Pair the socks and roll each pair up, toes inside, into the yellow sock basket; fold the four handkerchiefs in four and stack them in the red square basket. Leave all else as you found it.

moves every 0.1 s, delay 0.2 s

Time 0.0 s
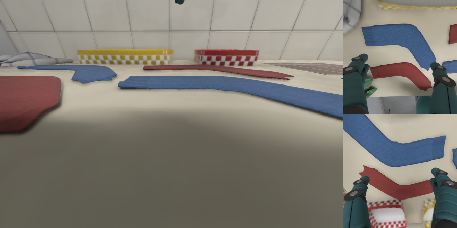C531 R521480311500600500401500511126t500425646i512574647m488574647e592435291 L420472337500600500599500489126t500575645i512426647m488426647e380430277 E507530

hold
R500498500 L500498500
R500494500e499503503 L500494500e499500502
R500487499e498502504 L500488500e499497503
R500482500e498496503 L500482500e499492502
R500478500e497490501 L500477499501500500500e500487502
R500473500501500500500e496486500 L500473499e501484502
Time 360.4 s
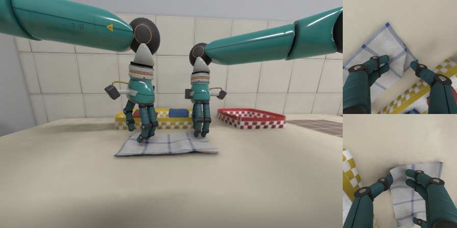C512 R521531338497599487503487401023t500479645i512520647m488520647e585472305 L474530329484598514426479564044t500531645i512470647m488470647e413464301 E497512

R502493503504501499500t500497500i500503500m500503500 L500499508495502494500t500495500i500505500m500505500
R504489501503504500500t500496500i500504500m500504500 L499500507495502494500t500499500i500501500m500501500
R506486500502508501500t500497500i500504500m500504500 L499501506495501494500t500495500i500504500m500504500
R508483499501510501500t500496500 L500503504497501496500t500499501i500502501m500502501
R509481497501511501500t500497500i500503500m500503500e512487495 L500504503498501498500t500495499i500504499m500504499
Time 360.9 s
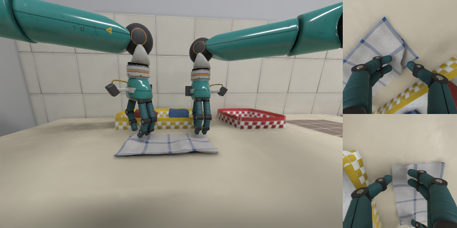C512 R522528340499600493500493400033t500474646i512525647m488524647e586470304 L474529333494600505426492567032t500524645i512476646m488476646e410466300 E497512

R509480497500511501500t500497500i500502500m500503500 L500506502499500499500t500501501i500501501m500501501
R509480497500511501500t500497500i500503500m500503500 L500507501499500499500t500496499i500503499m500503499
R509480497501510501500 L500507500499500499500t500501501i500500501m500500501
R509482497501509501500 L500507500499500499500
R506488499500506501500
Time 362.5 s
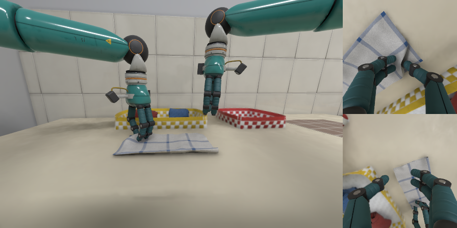C512 R529509340494600496473495404046t500468646i512531647m488531647e596458302 L474530336499600500426500568014t500516646i512485647m488485647e410466301 E497512

Lt500495500i500506500m500506500
Lt500495500i500506499m500506499
Lt500495500i500507499m500507499
Lt500494499i500507499m500507499
Lt500497499i500503499m500502499
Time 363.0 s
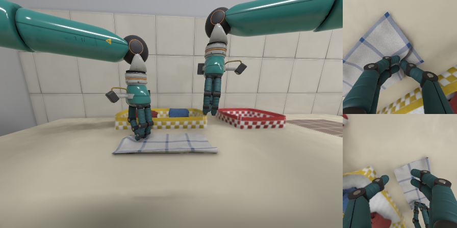C512 R529509340494600496473495404046t500468646i512531647m488531647e596458302 L474530336499600500426500568000t500509646i512493647m488493647e410466301 E497512

Lt500492497i500506498m500505498
Lt500489495i500509496m500508496
Lt500487494i500510495m500510496
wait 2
L501495499501500501500
L502490499503500503500
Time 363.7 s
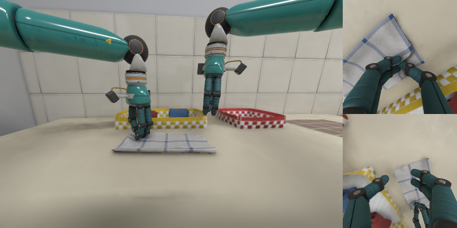C512 R529509340494600496473495404046t500468646i512531647m488531647e596458302 L474530336499600500426500568000t500508646i512495647m488495647e410466301 E497512

L502488498503500503500
L502488498503500503500
L501489499503500504500
L502491499503500504500
L502493498505500506500
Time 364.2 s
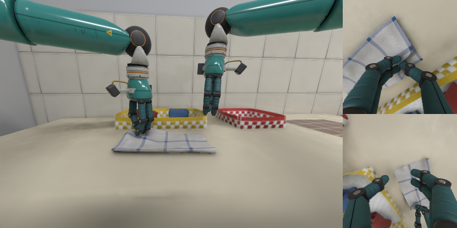C512 R529509340494600496473495404046t500468646i512531647m488531647e596458302 L475525335495600504426494567000t500508646i512495647m488495647e411463301 E497512

L502496498508500508500
L502498498509500509500
L501499499508500509500
L502500498508500509500
L502501498508500509500
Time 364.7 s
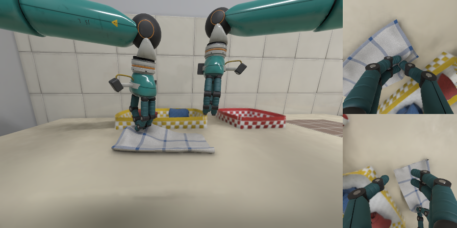C512 R529509340494600496473495404046t500468646i512531647m488531647e596458302 L475522335483597515428478566000t500508646i512495647m488495647e415459303 E497512

L503503497505500506500
L503504497502500503500
L504505497501500501500
L504505496
L504505496
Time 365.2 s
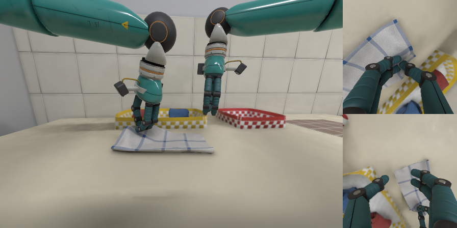C512 R529509340494600496473495404046t500468646i512531647m488531647e595458302 L476523334472593525432462562000t500508646i512495647m488495647e421458304 E497512

L504506496501500501500
L505506495
L505506495
L504506496
L504505496501500501500
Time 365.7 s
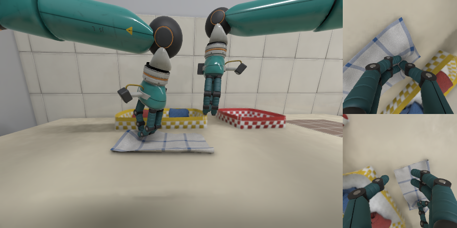C512 R529509340494600496473495404046t500468646i512531647m488531647e596458302 L479526332471592527432460562000t500508646i512495647m488495647e424460305 E497512

L503503498
hold
hold
hold
L496500503497501497500
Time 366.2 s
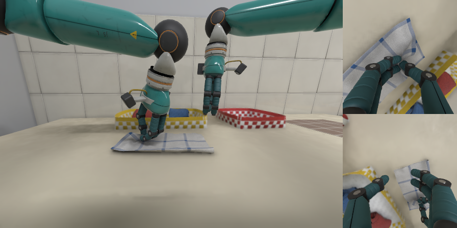C512 R529509340494600496473495404046t500468646i512531647m488531647e596458302 L480528330470591528433459562000t500508646i512495647m488495647e426461306 E497512

L493501506494502494500
L490501509492502492500
L488500511491502490500
L487501512490503490500
L488501511490503490500
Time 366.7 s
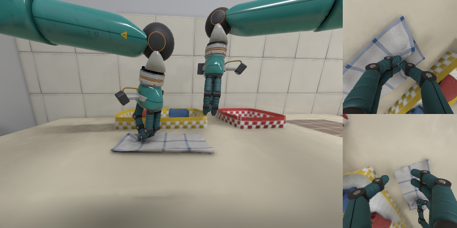C512 R529509340494600496473495404046t500468646i512531647m488531647e596458302 L477528333479596520431471566000t500508646i512495647m488495647e420462304 E497512

L490501510492502491500
L492501508493502493500t500489495
L495500505496501496500t500492496i500505497m500505497e495499498
L498500502498501498500t500497498i500501498m500500498
L499499501t500507499i500492499m500491499
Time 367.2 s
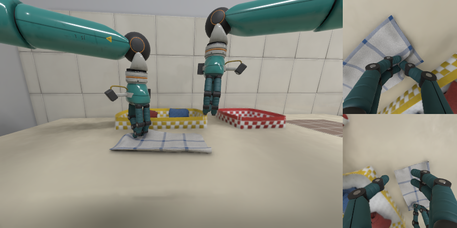C512 R529509340494600496473495404046t500468646i512531647m488531647e596458302 L472529338495600505431493572000t500508646i512495647m488495647e410464301 E497512

Lt500503500i500496500m500496500
Lt500511500i500488500m500489500
R499500499500501500500 L500499500499499499500t500504500i500495500m500495500
R497500499500505500500 L499499501t500509500i500491500m500491500
R494499498500509500500 L499500501499500499500t500503500i500496500m500496500
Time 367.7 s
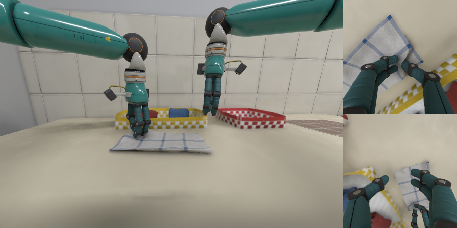C512 R529509340494600496473495404046t500468646i512531647m488531647e596458302 L472529338496600504432494573010t500514646i512487646m488487646e410464301 E497512

R492498497500512500500 Lt500508500i500492500m500492500
R491498496500514500500t500499500i500501500m500501500 L499498500500501499500t500504500i500496500m500496500
R490498496500516500500 L497492499500504498500t500506500i500494500m500494500
R488498495500517500500e493495503 L495486497501507497500
R487498495499518500500 L493480495502510495500t500504500i500496500m500496500
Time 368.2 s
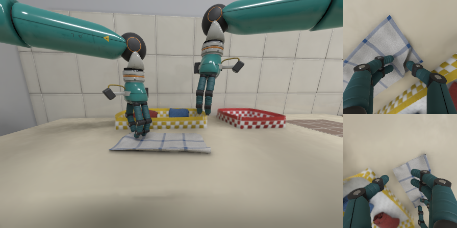C512 R526509338493600497454495411046t500468646i512531647m488531647e594458303 L471528338498600502432497573027t500523645i512479646m488479646e409464300 E497512

R487498495499518500500 L492477494502512494500t500504500i500496500m500496500
R488498495500518500500 L491475494503513494500
R489498495500518500500 L491474494503513494500t500503500i500497500m500497500
R489498495500517500500 L491474494502513494500
R489498496500515500500 L492476495502513494500t500503500i500497500m500497500
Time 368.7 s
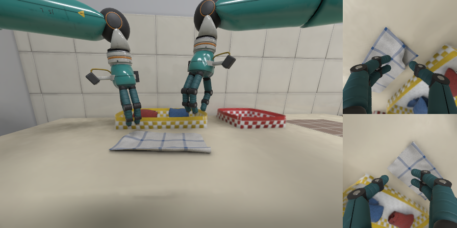C512 R519507336493600499428494431047t500467646i512531647m488531647e591456305 L468516336508599506448499586038t500528646i512473646m488473647e400460296 E497512

R491499497499513500500 L493479496502511495500t500502500
R493499497499510500500 L494484496501509496500
R496500498500506500500 L496490498500505497500
R499500499
L500500500500500500500
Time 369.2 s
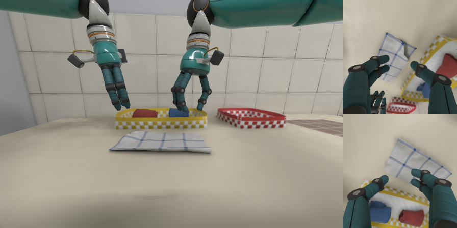C512 R514507334493600500413494451047t500467646i512531647m488531647e587456306 L464505333519598507466500594044t500531646i512470646m488470647e392456290 E497512

hold
R499501500500501500500 L499500499
R491505500500507499500 L494498497
R482509499499513498500e482498506 L488495493t500501500i500499500m500499500
R477511499499515497500 L482494490500500499500
